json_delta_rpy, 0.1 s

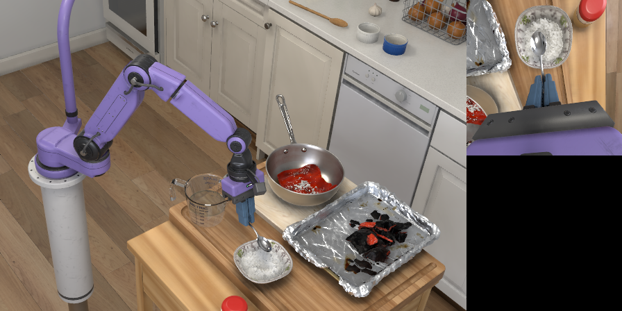R 534 -193 149, 16 -15 -98, -73 -69 -1, 8. Camera 561 -1405 1324, -4 78 -63, 99 10 6

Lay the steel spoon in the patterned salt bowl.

{"arm": {"position": {"x": 2.5, "y": -5.3, "z": -9.7}, "rotation": {"roll": -0.1, "pitch": 0.1, "yaw": 0.4}, "grip": 0.00}}
